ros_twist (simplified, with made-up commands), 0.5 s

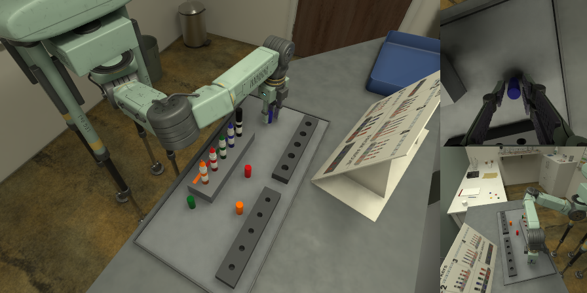R 579 312 39, 0 0 -100, 9 100 0, 30. Base. Camera 934 -261 707, -46 42 -78, 73 69 -5

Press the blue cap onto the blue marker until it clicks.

twist: {linear: {x: 0.000, y: 0.001, z: -0.002}, angular: {x: 0.00, y: 0.00, z: 0.00}}
gripper: {position: 0.008}
cmd_vel: {linear: {x: 0.000, y: 0.000}, angular: {z: 0.000}}
